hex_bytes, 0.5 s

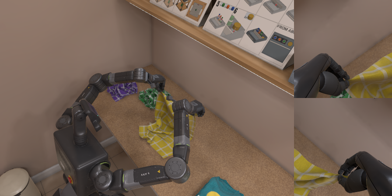R 246 966 946, 17 97 16, 71 -24 67, 0, tips 17 44 122, 22 59 125, 4 58 125, -12 54 122, -28 56 109. L 73 966 1167, 20 97 13, -81 24 -53, 0, tips 15 -36 124, 22 -48 125, 4 -46 125, -13 -47 122, -27 -49 109. Base. Camera 1239, -1 66 75, 100 2 0

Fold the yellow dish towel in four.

7ED8546A9780800801FFF8008008008008008008008008008008008008008008007E67A86A886D8097FDFFF800800800800800800800800800800800800800800800800800800
